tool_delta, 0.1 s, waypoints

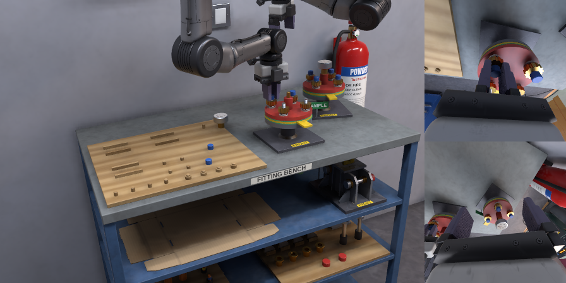R 240 317 1628, 7 99 14, 61 -16 78, 94. L 161 462 1329, 0 100 0, 93 0 37, 18. Base. Camera 609, -2 42 91, 100 6 0

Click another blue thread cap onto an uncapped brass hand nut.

R501500501 L500500500500500500512 B500499500
